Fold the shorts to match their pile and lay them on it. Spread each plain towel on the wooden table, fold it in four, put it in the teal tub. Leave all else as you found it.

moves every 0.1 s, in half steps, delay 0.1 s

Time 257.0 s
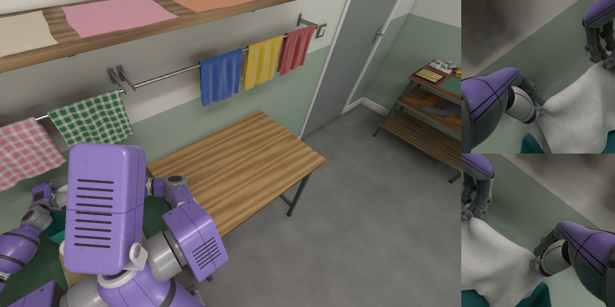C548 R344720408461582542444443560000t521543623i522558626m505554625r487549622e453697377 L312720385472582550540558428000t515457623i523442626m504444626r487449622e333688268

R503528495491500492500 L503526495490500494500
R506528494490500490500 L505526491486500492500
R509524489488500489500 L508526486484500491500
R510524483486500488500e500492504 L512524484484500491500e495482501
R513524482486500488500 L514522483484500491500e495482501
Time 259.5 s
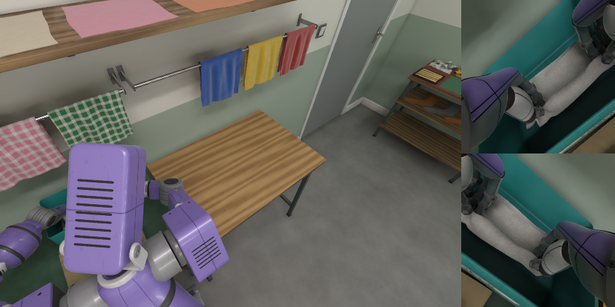C548 R360748386508599492432511572000t520543623i522557626m505554625r487549622e449699374 L328748363505599490549489413000t515458623i523443626m504444625r488450622e331681273

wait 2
Rt499529484i497477490m499491495 L499500502t505470484i497521490m501510495r500500499
R499498502t497515494i498487495m499496498r500504500 Lt502485493i497512495m500505497r500496500
Rt495497500i499499498m499504500r501508500 L499498502t501503500i500501499m500498500r500492500
R501498503t495494501i499499499 L499498502t502506501i502500499
R501496503t494488501i499504499m500509500r500509500 L499496502t502511501i501495499m500494500r500491500
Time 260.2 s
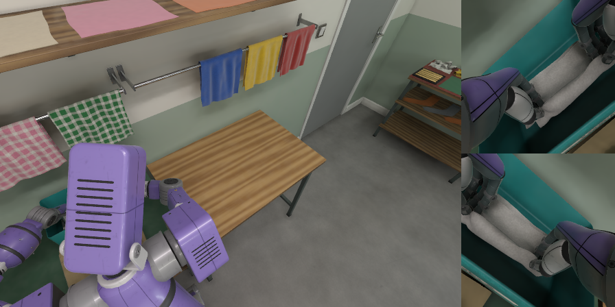C548 R359748387508599492432511572002t519541623i521559626m504556625r488555622e449698375 L328747364505599490549489413003t514461623i521442626m504443625r488444622e331681273

R500494500t496492501i500502499m500505500r500504500 L500494500t501507501i501497500m500497500r500497500e497490501
R501492498t498490500i500507499m500507500r500507500 L500492500t501510500i501493500m500494500r500494500
R501490498t500497500i500503500m500502500r500504500 L500490500t500503500i500497500m500497500r500497500
R500488500t501496500i500506501m500504500r500507500 L501488498t500504500i499495500m500494500r500494500
R500488500 L501488498m500496500
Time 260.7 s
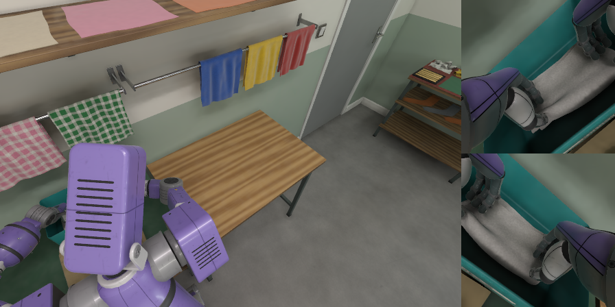C548 R360745387508599492432511572021t514528624i521564625m504565625r488564622e449698375 L328745364505599490549489413021t516472624i521436625m504436625r487436622e331679273

Rr500503500
R500498500 L500498500
hold
hold
R500486500502500501500t500499500m500501500e503490506 L500486500502500501500i500499500r500499500
R501470498502500504500t500498500i500502500m500502500r500502500e503484511 L500470500503500502500t500502500i500498500m500498500r500498500
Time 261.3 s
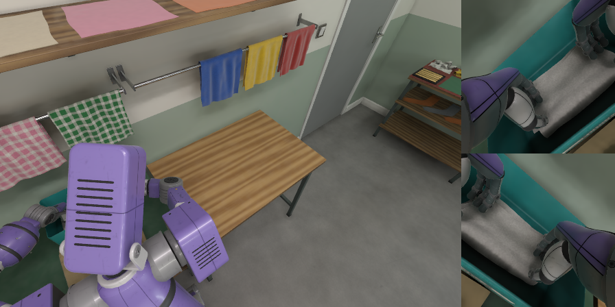C548 R360744387508599492432511572026t515526624i521567626m504567625r488568622e449697375 L328744364505599490549489413026t515474624i521433625m504433625r487432622e331678273

R501452498504500505500m500502500 L501452498505500503500r500498500
R501442498504500505500t500498500i500502500m500502500r500502500 L503442499508500502500t500503500i500498500m500498500r500498500
R501430498506500506500t500498500i500502500m500502500r500502500 L501430498508500502500i500498500m500498500r500498500
R504424498506500506500t500498500i500502500m500502500r500502500 L502424497509500505500t500502500m500498500r500498500
R508422493508500507500 L506422490510500506500
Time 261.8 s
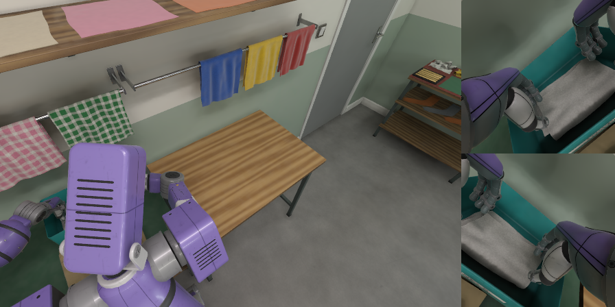C548 R360728386503600497432504573032t514524624i521570626m504570625r488571622e450692379 L328728364502600497549496413032t515477624i521430625m504430625r487429622e329674269

R514426487509500508500t501499500m500501500e511474518 L512426484510500506500i500499500e492470470
R517430482509500508500e512476516 L514430480510500506500e495470469
R517440482508500507500t500499500e509480512 L514440480509500505500
R513452485506500506500 L512452484505500503500
R509468489502500504500 L509468489503502502500
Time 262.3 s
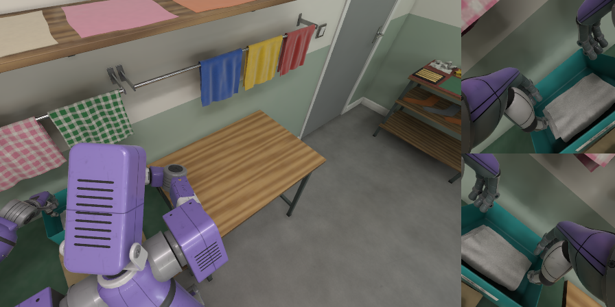C548 R363710383495600505432493573034t515522624i521571626m504571625r488572622e452686383 L331710359496600507549508413034t515478624i521429625m504429625r487428622e327667261

R505484496502500501500 L503482495
hold
hold
hold
B499499500
B492495500
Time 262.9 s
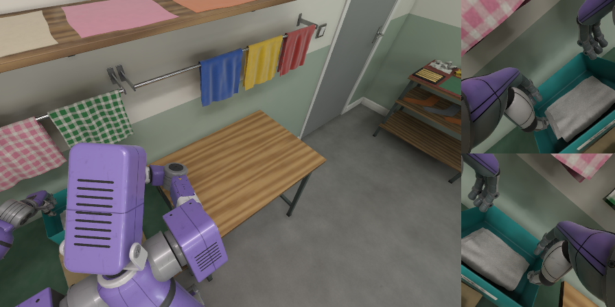C548 R364707382494600507432491573034t515522624i521571626m504571625r488572622e453685383 L332707358496600508548509413034t515478624i521428625m504429625r487428622e327665260

B481487499
B470479498
R508494498 B463474498
B462474498
B466477498
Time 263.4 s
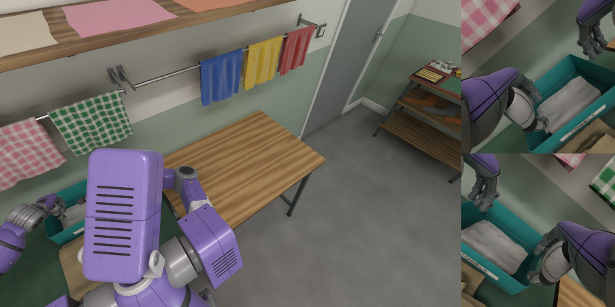C548 R378707378494600507432491573034t515522624i521571626m504571625r488572622e467685379 L346707354496600508548509413034t515478624i521428625m504429625r487428622e341665256

B475483499
B489492500
B498498500
B502498500
B502494500
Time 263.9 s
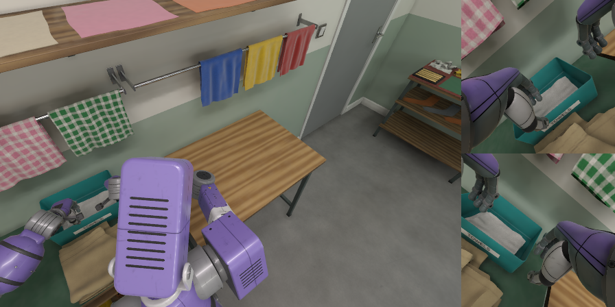C548 R392706374494600507432491573034t515522624i521571626m504571625r488572622e480685374 L359706350495600508547509412034t515478624i521428625m504429625r487428622e354665252

B500489500
B499485500
B499481500
B500479499
B500477499
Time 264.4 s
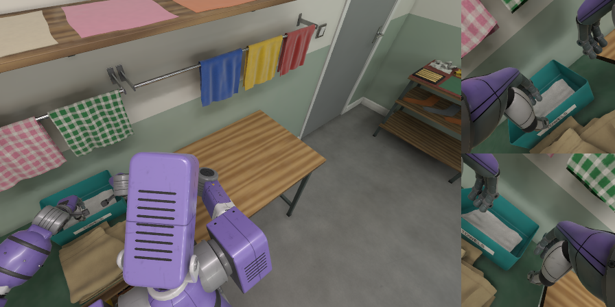C548 R396707378494600507432491573034t515522624i521571626m504571625r488572622e485685378 L364707354496600508547509412034t515478624i521428625m504429625r487428622e358665256

B500474500
B500471500
B500469499
B500467499
B500466500
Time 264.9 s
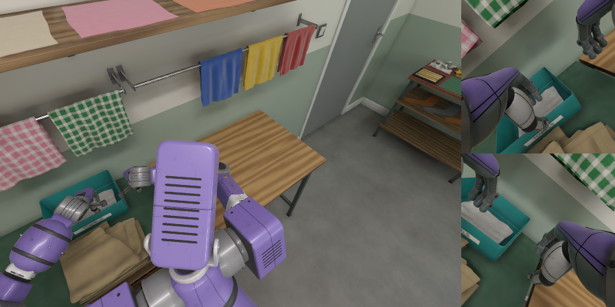C548 R408707387494600507433491573034t515522624i521571626m504571625r488572622e497685387 L376707363496600508547509412034t515478624i521428625m504429625r487428622e370665265

B500464500
B500463499
B501462499
B501461500
B500461500
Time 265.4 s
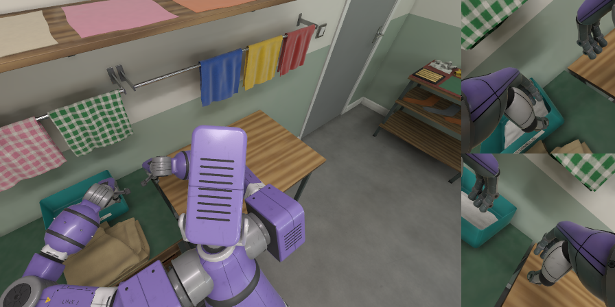C548 R425707399494600507433491573034t515522624i521571626m504571625r488572622e513685399 L392707375496600508547509412034t515478624i521428625m504429625r487428622e386665277

B500462499
B500462499
B500462500
B500464500
B500466499
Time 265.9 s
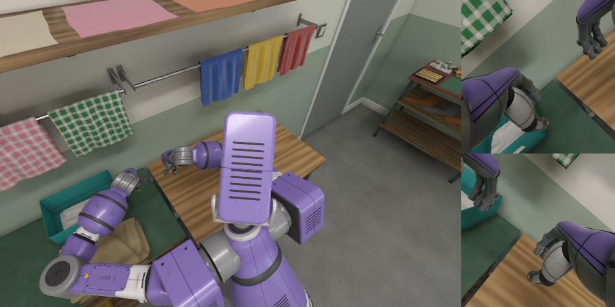C548 R442707411494600507433491573034t515522624i521571626m504571625r488572622e531685411 L409707388496600508547509412034t515478624i521428625m504429625r487428622e404665289

B500466499
B500468500
B501470500
B501473499
B500475499
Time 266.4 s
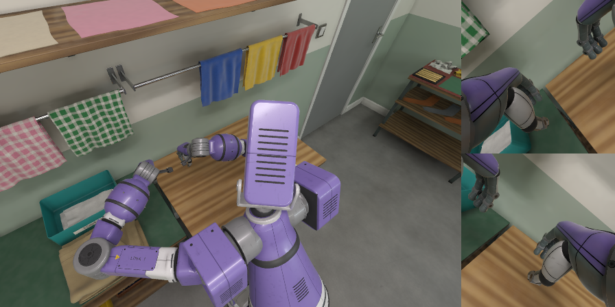C548 R457707422494600507433491574034t515522624i521571626m504571625r488572622e545685422 L424706399496600508547509412034t515478624i521428625m504429625r487428622e418665300

B500478500
B500481500
B500484500
B500488500
B500491500
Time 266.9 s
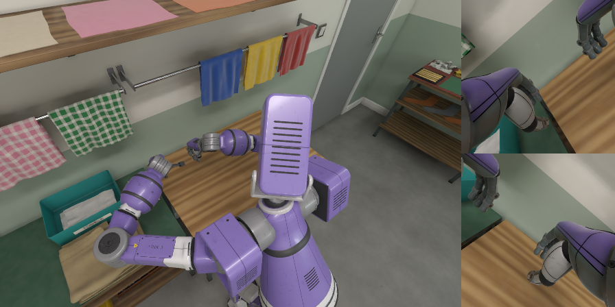C548 R467707429494600507433491574034t515522624i521571626m504571625r488572622e555685429 L434707406496600508547509412034t515478624i521428625m504429625r487428622e427665307

B500494500
hold
B501497500
B502493500
B503488500
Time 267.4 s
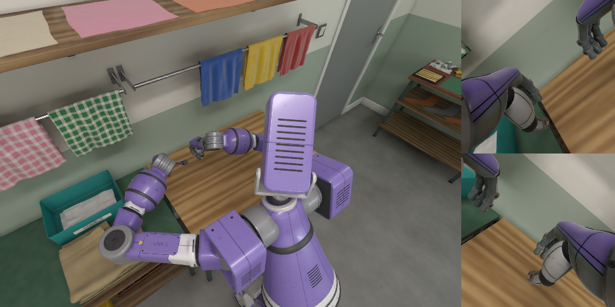C548 R469707431494600507433491574034t515522624i521571626m504571625r488572622e557685431 L436707408496600508547509412034t515478624i521428625m504429625r487428622e430665309

B505483500
B507479500
B508475500
B509472500
B510468500
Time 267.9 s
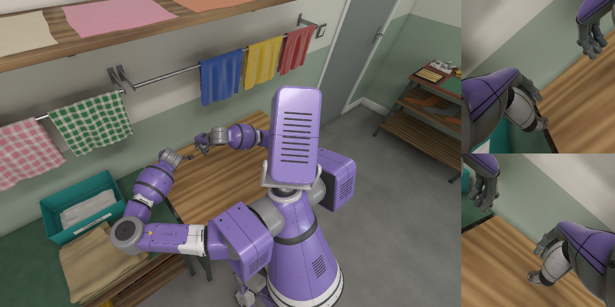C548 R475707439494600507433491574034t515522624i521571626m504571625r488572622e563685439 L442707416496600508547509412034t515478624i521428625m504429625r487428622e436665317

B511466500
B511465500
B511464500
B511463500
B511464500
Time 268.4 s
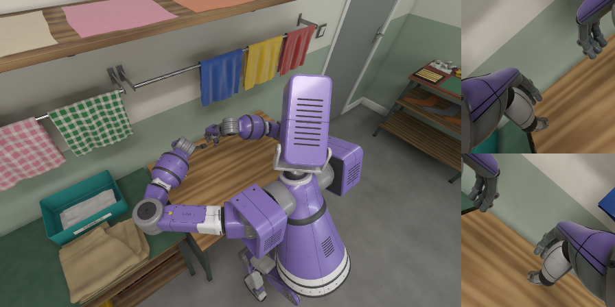C548 R487707455494600507433491574034t515522624i521571626m504571625r488572622e575685454 L454707431496600508547509412034t515478624i521428625m504429625r487428622e448665333

B511466500
B511467500
B510469500
B509472500
B507477500
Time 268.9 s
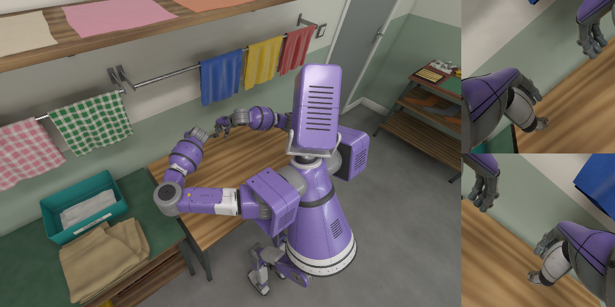C548 R499707471494600507433491574034t515522624i521571626m504571625r488572622e587685470 L466707447496600508547509412034t515478624i521428625m504429625r487428622e460665349

B506480500
B505485500
B504489500
hold
hold
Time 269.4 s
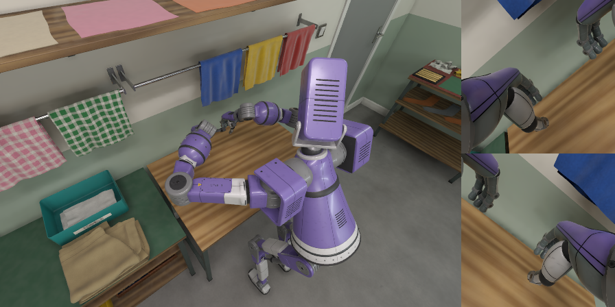C548 R505707479494600507433491574034t515522624i521571626m504571625r488572622e593685479 L472707456496600508547509412034t515478624i521428625m504429625r487428622e466665357

hold
hold
hold
hold
hold
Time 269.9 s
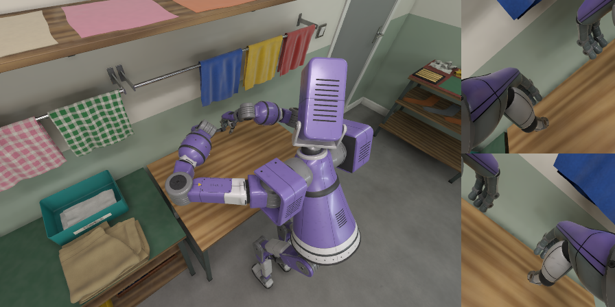C548 R505707479494600507433491574034t515522624i521571626m504571625r488572622e593685479 L472707456496600508547509412034t515478624i521428625m504429625r487428622e466665357

hold
R507498504504500505500 L503498502505500503500
R516494509508498509500 L509494505513502505500
R526490515513496514500 L517490507518502508500
R533486519518496520500 L523486509523504511500
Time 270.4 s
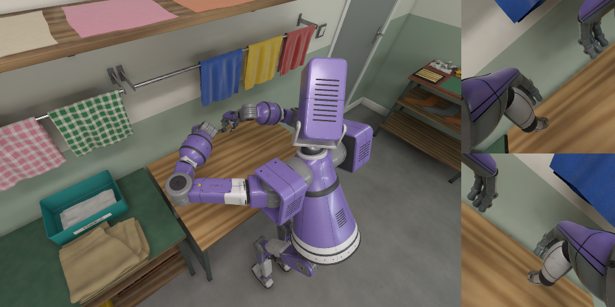C548 R506706480491599510433486573034t515522624i521571626m504571625r488572622e596685480 L473706457494599512546514412034t515478624i521428625m504429625r487428622e466666356

R542484524521496524500 L528484512528504512500
R548484528523494525500 L529484514531504514500
R550484529524494526500 L530484515533504515500
R549484531524494526500e593508503 L530484515533506515500
R549484531524494526500e596506498 L530484515533506515500
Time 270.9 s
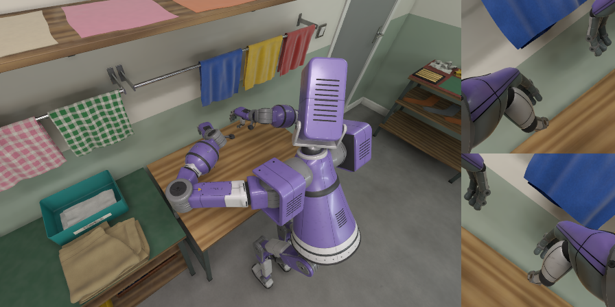C548 R517701488469591528436458564034t515522624i521571626m504571625r488572622e617690483 L480701461483591538540542418034t515478624i521428625m504429625r487428622e466671353

R547486527523496525500e588508491 L529486514531504514500
R545486526523496527500 L527486513533504515500
R541486526523494527500 L525486512533504515500
R535486523524494526500 L523488511533504515500e508532502
R529488517524494526500 L519486511533504515500
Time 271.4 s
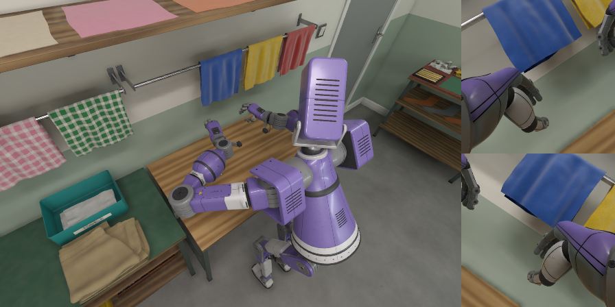C548 R529696496447572545447430548034t515522624i521571626m504571625r488572622e641692480 L487696466474572564529569434034t515478624i521428625m504429625r487428622e468679352

R521488512523494527500 L514488508533504515500
R513490510523496527500 L511490504533504515500
R507490504524500526500 L508490502530502515500
R502490501524502526500e500538477 L503490502532498516500
R498490499523504527500e490540478 L502490504533496515500
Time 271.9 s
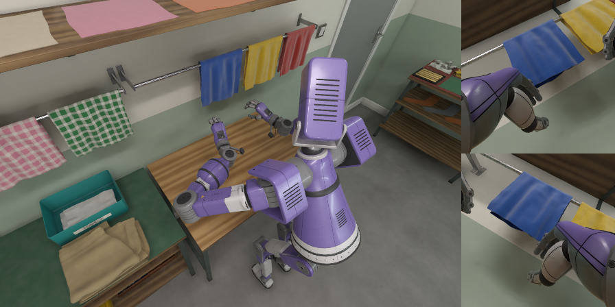C548 R534691499430544556465410527034t515522624i521571626m504572625r488572622e651699472 L491692468469545584515589458034t515478624i521428625m504429625r487428622e471689352

R498490499523506527500 L502490504533494515500
R497490501524506526500 L503490502532494516500e514530520
R497490501526506527500 L502490501534494517500e515526522
R496490500525506528500 L501490503533494515500e515526525
R497490498523506527500 L502490504533496515500
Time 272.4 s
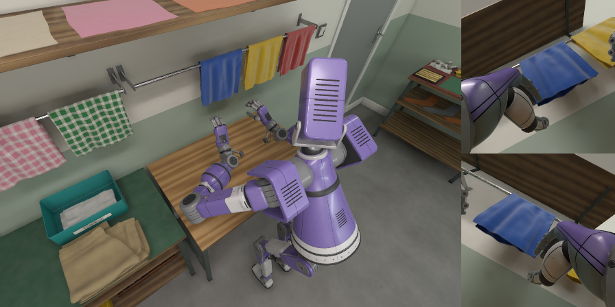C548 R533687499426512566489401506034t515522624i521571626m504572625r488572622e647709466 L492687469460512591502599488034t515478624i521428625m504429625r487428622e475697356

R497492498524506526500 L502492504532496516500
R494490499524506526500 L501492505530494515500
R493490500524504526500 L501492505531494514500
R495490501524504526500 L500490504533496515500
R493490500524506526500 L500490504533494515500
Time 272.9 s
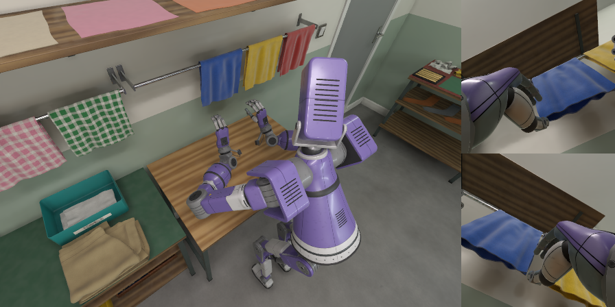C548 R532683499430478568514402483034t515522624i521571626m504572625r488572622e637714465 L492684470457479588488598518034t515478624i521428625m504429625r487428622e480704365

R493490500524506526500 L500490504531494514500
R494492499523504525500 L501490505529496514500
R496492500518504520500 L500492504525496512500
R496492502514504515500 L500492504520496509500
R497494501512502511500 L500494504515498506500
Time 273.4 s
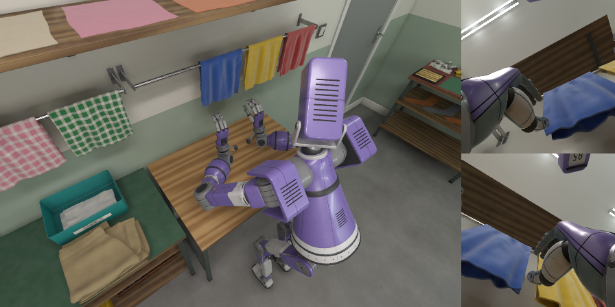C548 R531680498441449563534414462034t515522624i521571626m504572625r488572622e623716465 L492680470458449575475586544034t515478624i521428625m504429625r487428622e485707376

hold
L500500500502500501500
hold
hold
R495500504503498499500 L498500503500498500500
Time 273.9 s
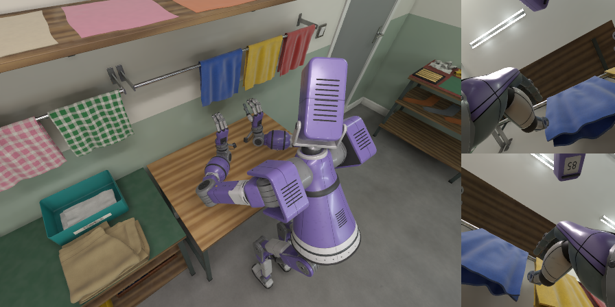C548 R531679498445443561538418457034t515522624i521571626m504572625r488572622e620716465 L492679471459443571471582550034t515478624i521428625m504429625r487428622e487707379

R489500507504496498500 L495500509
R481498510506492494500 L493498512502498501500
R476498509509488492500 L491496516502498501500
R472496512510486490500 L487496518502498501500
R470496515511486488500 L486496520502496501500
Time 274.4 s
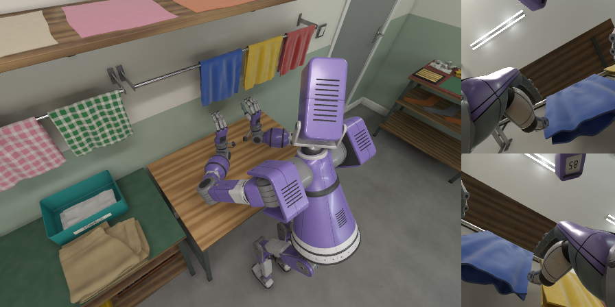C548 R527678500439442554537419455034t515522624i521571626m504572625r488572622e617713468 L491678473459442570470581550034t515478624i521428625m504429625r487428622e488707382

R469494514511484488500 L485496521502496501500
R469494517511486488500 L486496524502498501500
R467494518509490492500 L485494526
R466494519505494496500 L482492527500498500500
R466492519 L481492528
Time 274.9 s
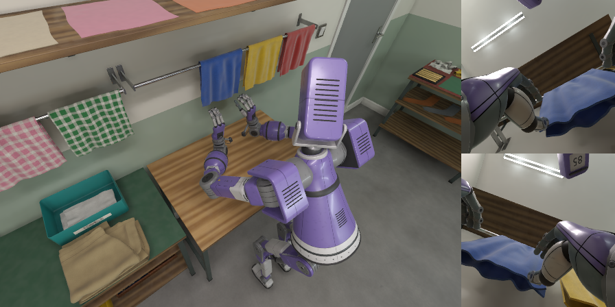C548 R518677504428444540536420451034t515522624i521571626m504572625r488572622e610706472 L487677479458440568468580551034t515478624i521428625m504429625r487428622e491706389

R470490520 L484492528
R477492516 L487494522
R484496512 L491496516
R493498505 L496498507
hold
